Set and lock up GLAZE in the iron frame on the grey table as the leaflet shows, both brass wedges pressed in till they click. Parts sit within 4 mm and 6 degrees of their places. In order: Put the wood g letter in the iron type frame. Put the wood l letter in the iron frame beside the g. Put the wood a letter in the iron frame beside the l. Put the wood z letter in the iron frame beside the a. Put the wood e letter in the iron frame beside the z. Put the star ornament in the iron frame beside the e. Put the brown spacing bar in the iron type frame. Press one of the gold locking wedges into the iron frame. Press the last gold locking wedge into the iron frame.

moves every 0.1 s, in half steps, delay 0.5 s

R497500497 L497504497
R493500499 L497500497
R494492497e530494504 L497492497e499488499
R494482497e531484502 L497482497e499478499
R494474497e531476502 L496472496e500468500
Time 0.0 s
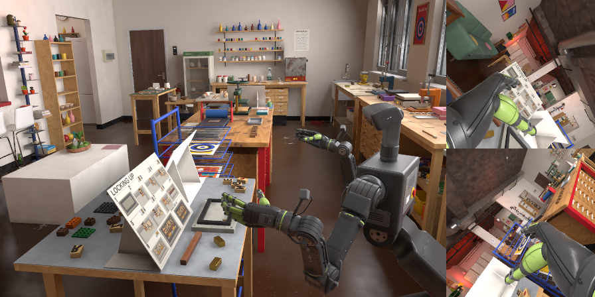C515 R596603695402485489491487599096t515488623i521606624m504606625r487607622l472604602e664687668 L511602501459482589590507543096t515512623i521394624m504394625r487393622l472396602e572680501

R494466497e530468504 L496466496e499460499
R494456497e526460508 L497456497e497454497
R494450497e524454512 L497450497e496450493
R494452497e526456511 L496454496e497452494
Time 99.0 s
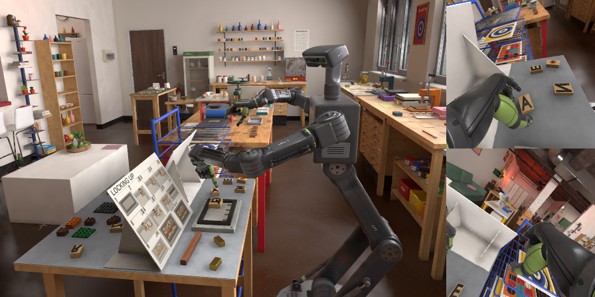C515 R508583694450587501414450507037t515511624i515582626m506544574r490540566l478540559e599562754 L484643641535593510520503402043t515493624i515414625m506457574r490460566l478461560e524596561

L501496499
L503492497
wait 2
L501498499
hold
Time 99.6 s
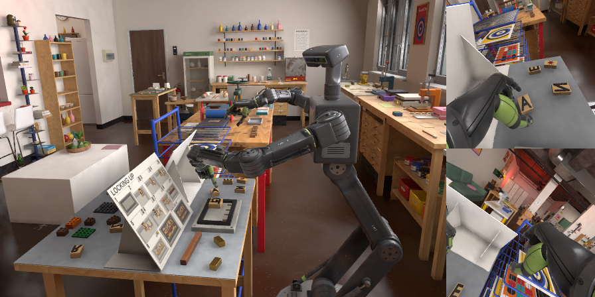C515 R508582694450587501414450507037t515511624i515582626m506544574r490540566l478540559e599562754 L484643641536593510519503402043t515493624i515414625m506457574r490460566l478461560e524596562

L503500500
L500508506500502500500
L497520514
L497530520500502500500
L499536518
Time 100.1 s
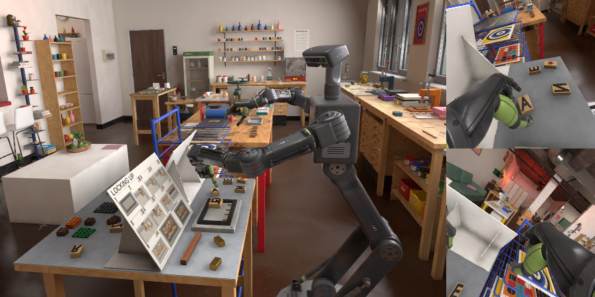C515 R508582694450587501414450507037t515511624i515582626m506544574r490540566l478540559e599562754 L484643641536593510519503402043t515493624i515414625m506457574r490460566l478461560e524596562

L500534508
L501530501
L501526499
L503522500
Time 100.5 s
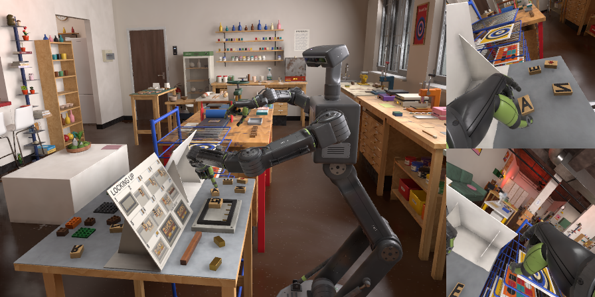C515 R508582694450587501414450507037t515511624i515582626m506544574r490540566l478540559e599562754 L483645643537593510518503402043t515493624i515414625m506457574r490460566l478461560e524596565

L503514497
hold
hold
Lt500494500i500506500
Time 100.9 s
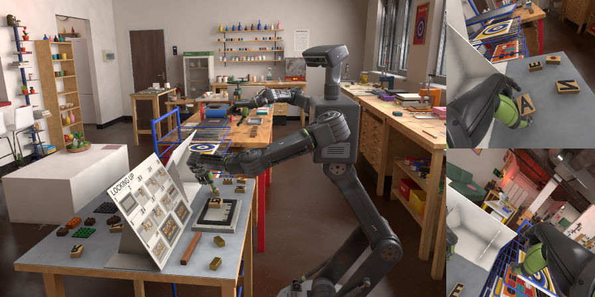C515 R508582694450587501414450507037t515511624i515582626m506544574r490540566l478540559e599562754 L483653645537592509517503402043t515493624i515414625m506457574r490460566l478461560e525599571

Lt500488500i500512500
Lt500488500i500512500
Lt500490500i500505500
Lt500500499i500503500
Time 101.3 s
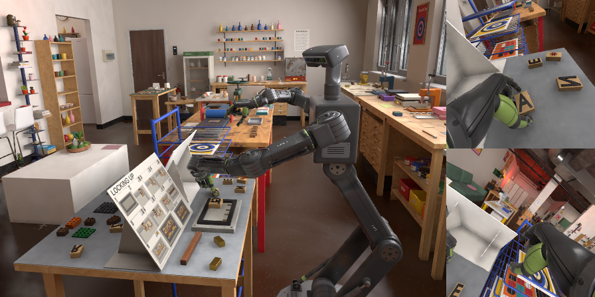C515 R508582694450587501414450507037t515511624i515582626m506544574r490540566l478540559e599562754 L483656645537593509517503402043t515493624i515414625m506457574r490460566l478461560e526600572

Lt500494499i501510499m500500498r500500498l501500498
Lt501487498i502517497m500500497r500500497
Lt501484498i502517497m500500497l501500497
Lt502480497i502518496m500500497r500500497
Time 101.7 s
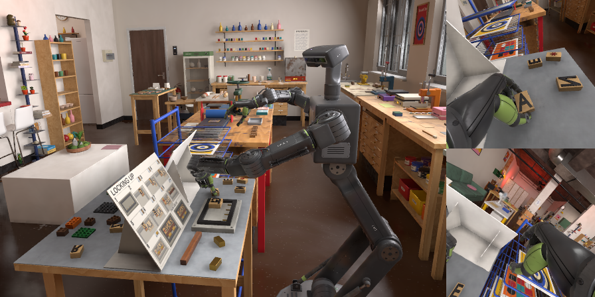C515 R508582694450587501414450507037t515511624i515582626m506544574r490540566l478540559e599562754 L483656645537593509517503402030t515484625i515423626m506457574r490460566l478461560e526600572

Lm500500497r500500497l500500498
Lm500500497r500500497l500500498
Lt501481497m500500497r500500497l500500498
hold
L501494499m500500497r500499497l500499498
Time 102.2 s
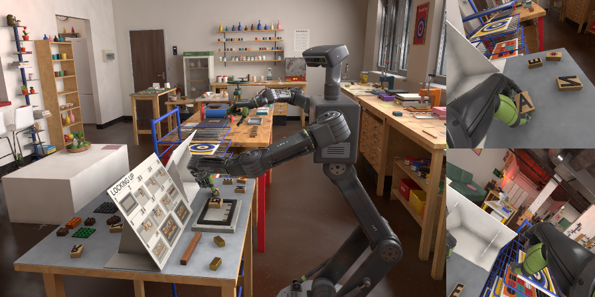C515 R508582694450587501414450507037t515511624i515582626m506544574r490540566l478540559e599562754 L483656645537593509517503402029t515485624i516425625m506457571r490460563l479460557e526600572

L501478499
L501458496
L503438483499492501500t502481497m500499498r499499499l500499498e491478452
L505430466499482501500e493474418
L508446435500464500500
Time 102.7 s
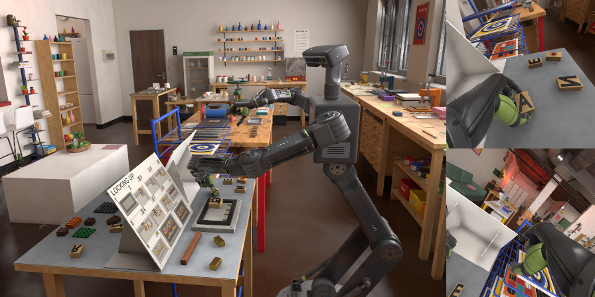C515 R508582694450587501414450507037t515511624i515582626m506544574r490540566l478540559e599562754 L483656645537593509517503402029t515485624i516425625m506456567r491460559l479460554e526600572

L510472412501450499500m500499499r500499499
L514488397501440499500
L517492388500432500500
L518498381500426500500
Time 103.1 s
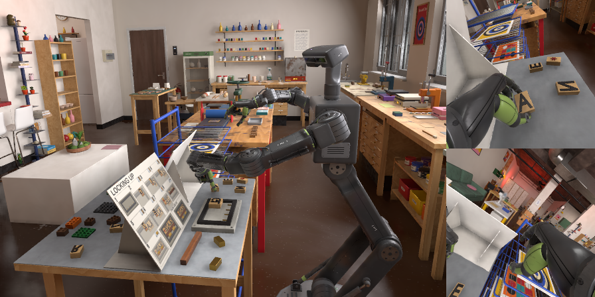C515 R508582694450587501414450507037t515511624i515582626m506544574r490540566l478540559e599562754 L483649645536593510519503402029t515485624i516425625m506456564r490459557l479459552e524598567

L518502381501426499500
L520510385501428499500
L515512392500432500500
L513510412500444500500
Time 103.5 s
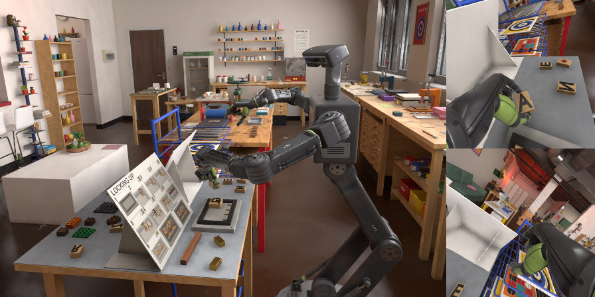C515 R508582694450587501414450507037t515511624i515582626m506544574r490540566l478540559e599562754 L484641628530593521551503414030t515485624i516425625m506455563r490458556l478459551e529595539

L509506436500460500500
L505504463500478500500
L501500487499490499500
L501498499
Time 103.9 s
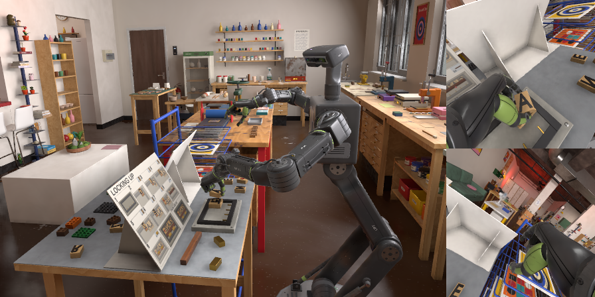C515 R508582694450587501414450507037t515511624i515582626m506544574r490540566l478540559e599562754 L487642603514593534588504453030t515485624i516425625m506455563r490458556l478459551e546592513

hold
hold
hold
hold
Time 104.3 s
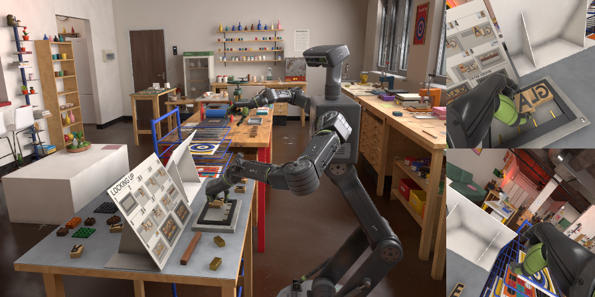C515 R508582694450587501414450507037t515511624i515582626m506544574r490540566l478540559e599562754 L489644588503593538598504482030t515485624i516425625m506455563r490458556l478459551e556591504

L501498501
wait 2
L503498500
hold
L503500500
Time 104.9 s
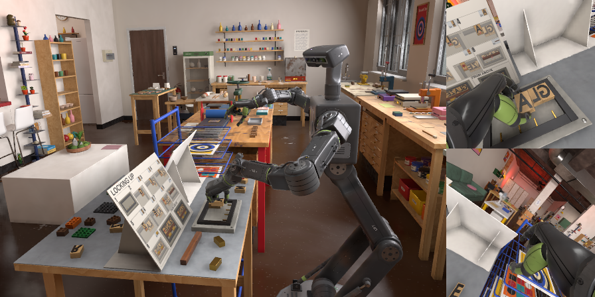C515 R508582694450587501414450507037t515511624i515582626m506544574r490540566l478540559e599562754 L489644588503593537599503484030t515485624i516425625m506455563r490458556l478459551e556591504

L501502499503498500500
L500508497
L500514497503498500500
L503518500
L503520500
L501518501
L503514506
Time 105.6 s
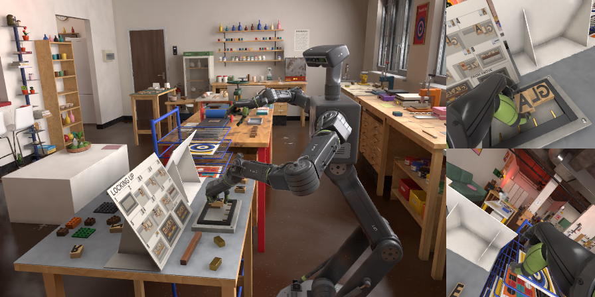C515 R508582694450587501414450507037t515511624i515582626m506544574r490540566l478540559e599562754 L489644588503593538599503484030t515485624i516425625m506455563r490458556l478459551e556591504

L504510507
L501506504
L503504503
hold
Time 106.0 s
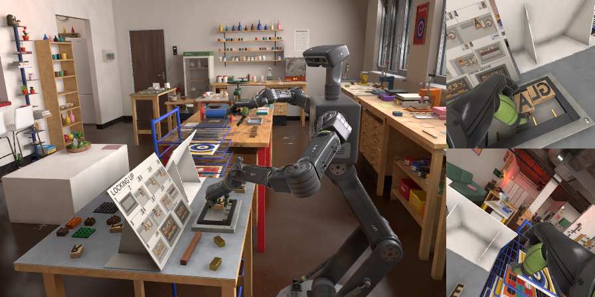C515 R508582694450587501414450507037t515511624i515582626m506544574r490540566l478540559e599562754 L489648588503592539599504485030t515485624i516425625m506455563r490458556l478459551e557593505

L503500503t502486498i501513498r500499500
Lt500495500i500505500
Lt500501500i500499500r500501500
Lt500503500i500497500r500501500
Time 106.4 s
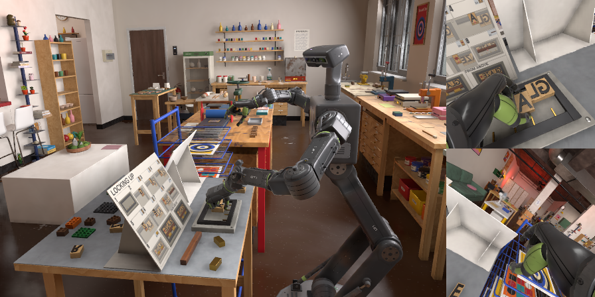C515 R508582694450587501414450507037t515511624i515582626m506544574r490540566l478540559e599562754 L489651589502592539599504485030t515485624i515425625m506455563r490458556l478459551e556594506

Lt500505500i500495500
Lt500505500i500494500m500501505r500500503l500500503
Lm500502507r500501504l500501503
Li500498500m500502507r500501507l501502506
L501498499500500503500m500500506
L500494497502500510500m500500505r500501504l500500503
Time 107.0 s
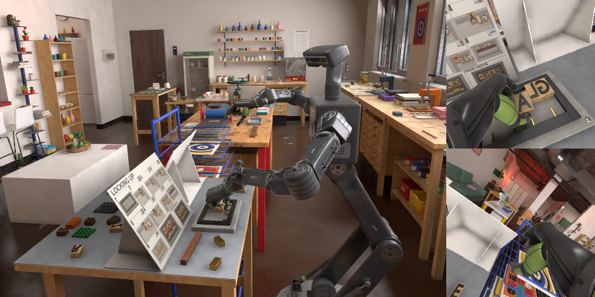C515 R508582694450587501414450507037t515511624i515582626m506544574r490540566l478540559e599562754 L489651589503592539599504485033t515487625i515423626m506455563r490458556l478459551e556595506

L500490497502500518500r500500502l500500502
L496490499503500520500t500498500r500500502l500500502
L490494502503498517500t501494500i501506500
L484496502t500498500i501500500
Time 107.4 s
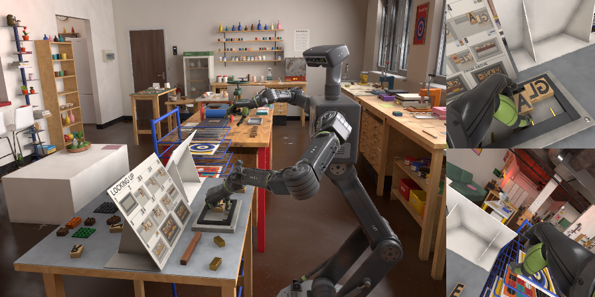C515 R508582694450587501414450507037t515511624i515582626m506544574r490540566l478540559e599562754 L489651590503592539599503485038t515491625i515418626m506457569r490459561l478460555e556595506

L486496503500500506500t500494500i500506500m500500499
L489496503t500501500i500497500m499500500e493500504
L494498503501500501500t500501500e494498503
Lm500500501e496496501
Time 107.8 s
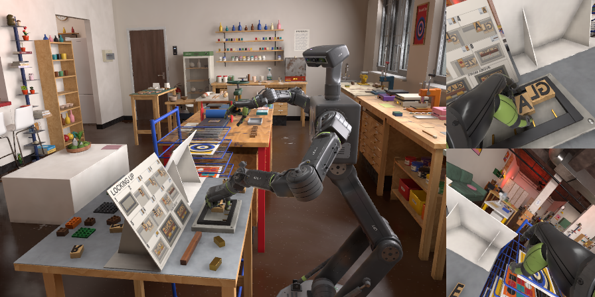C515 R508582694450587501414450507037t515511624i515582626m506544574r490540566l478540559e599562754 L488650589493591540598514485039t515491625i515418626m506457574r490460565l479460558e559596505

hold
L506498497
L511498497
hold
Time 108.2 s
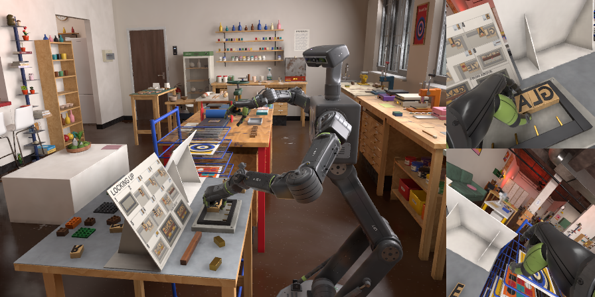C515 R508582694450587501414450507037t515511624i515582626m506544574r490540566l478540559e599562754 L484650590488591540597519486033t515487625i515422626m506457574r490460566l479461559e558597506

hold
hold
L503480500
L503458500t500504500i500496500
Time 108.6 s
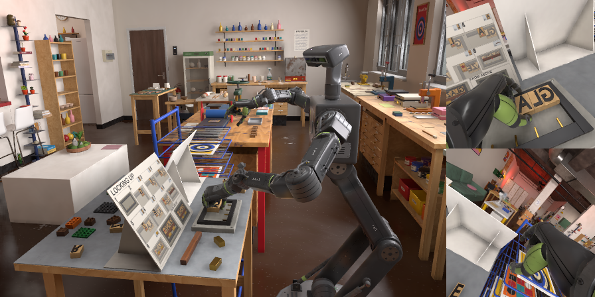C515 R508582694450587501414450507037t515511624i515582626m506544574r490540566l478540559e599561754 L484650590488590541597519486037t515489625i515418626m506457574r490460566l479461559e558596505

L501432499
L503412500
L501402501
L501408501
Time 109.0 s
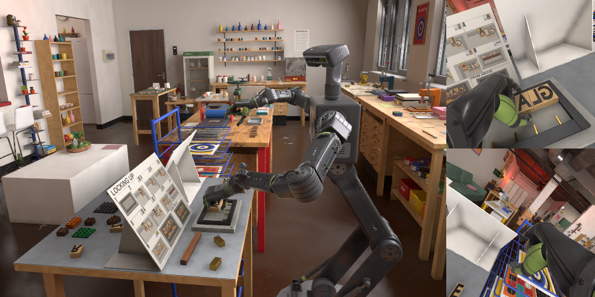C515 R508582694450587501414450507037t515511624i515582626m506544574r490540566l478540559e599561754 L485650590488590541597519486037t515489625i515418626m506457574r490460566l479461559e559596505

L503428500
L503452500
L503476500
hold
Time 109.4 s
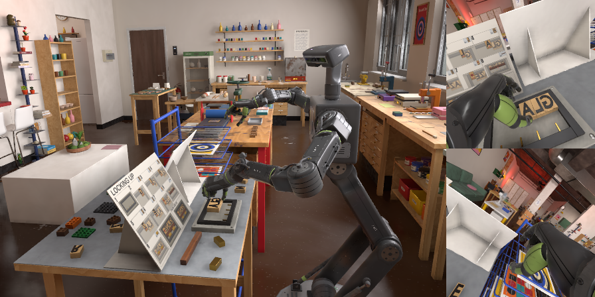C515 R508582694450587501414450507037t515511624i515582626m506544574r490540566l478540559e599561754 L485637590488590541597519486042t515492625i515414626m506457574r490460566l479461559e558591503

L501498499
hold
hold
L499498499500500503500
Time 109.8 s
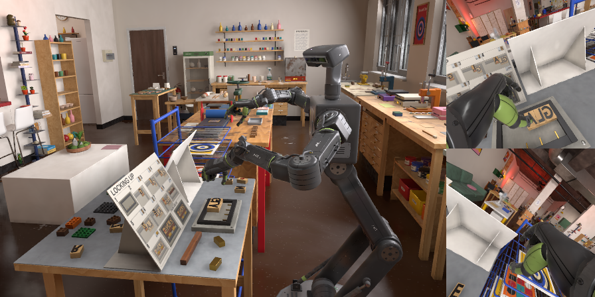C515 R508582694450587501414450507037t515511624i515582626m506544574r490540566l478540559e599561754 L486621590488590541597519486042t515493625i515414626m506457574r490460566l479461559e557585502

L493494490500500506500
L483490480499500510500
L474488469499500516500
L468484458496500521500e517482486
L461478445493500527500
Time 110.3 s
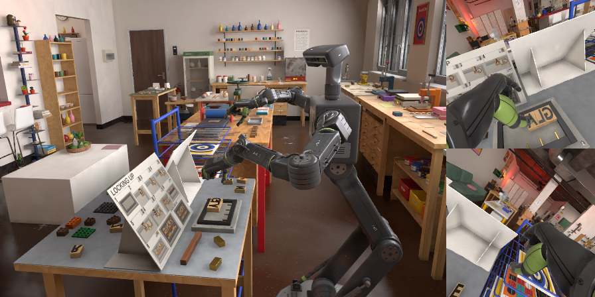C515 R508582694450587501414450507037t515511624i515582626m506544574r490540566l478540559e599561754 L485620590488590541597519486042t515493625i515414626m506457574r490460566l479461559e557585502

L458472434492502531500
L458470423488504536500
L462466413482506538500
L469462406478508540500
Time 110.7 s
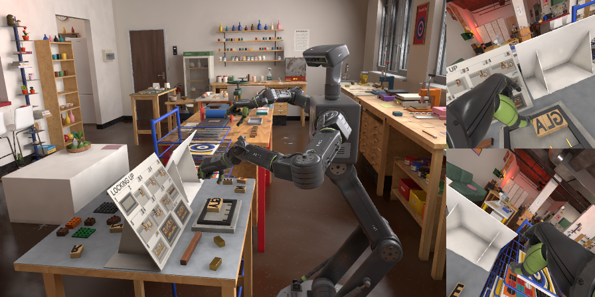C515 R508582694450587501414450507037t515511624i515582626m506544574r490540566l478540559e599561754 L480619585480589540595528486042t515493625i515414626m506457574r490460566l479461559e559584500

L477458397472510543500
L489460391467514543500
L500460388460518539500
L514462388454522536500
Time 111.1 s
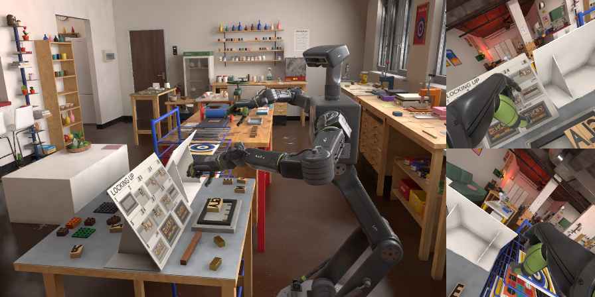C515 R508582694450587501414450507037t515511624i515582626m506544574r490540566l478540559e599562754 L470613569460585534585548480042t515493625i515414626m506457574r490460566l479461559e565580496

L529468389450524532500
L545478388444528523500
L559482387441530518500
L575488389441532509500
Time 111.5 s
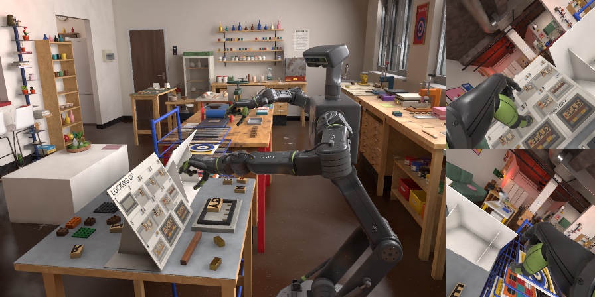C515 R508582694450587501414450507037t515511624i515582626m506544574r490540566l478540559e599562754 L465604546437575520564565460042t515493625i515414626m506457574r490460566l479461559e575573492

L589492388439532499500
L603494388440532492500
L614494391445530485500e551450511
L623490391447528477500e548454513
